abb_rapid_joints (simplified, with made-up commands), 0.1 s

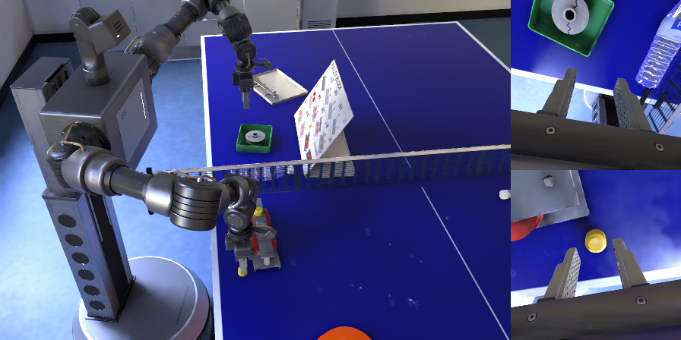R joints 99 26 -124 110 -59 -2 -26, 476 -214 46, 0 0 -100, 28 -96 0, 40. L joints 133 57 -127 130 -76 17 -7, 399 380 232, 0 0 -100, 26 -96 0, 44. Torso joints 692. Camera 658 -1144 1160, -11 77 -63, 99 14 -1
T_ROB_R: MoveAbsJ [98.7,26.4,-124.3,109.5,-58.7,-2.2,-26.1], v10, fine, tool0;
T_ROB_R: g_MoveTo 40.0;
T_ROB_L: MoveAbsJ [132.9,56.6,-127.2,129.8,-76.0,17.2,-6.8], v10, fine, tool0;
T_ROB_L: g_MoveTo 44.5;
Set_torso [692.1];

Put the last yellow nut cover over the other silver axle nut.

T_ROB_R: MoveAbsJ [96.3,26.0,-124.8,107.6,-57.6,-3.7,-27.4], v100, fine, tool0;
T_ROB_L: MoveAbsJ [132.8,56.5,-127.2,129.7,-76.0,17.2,-6.8], v10, fine, tool0;
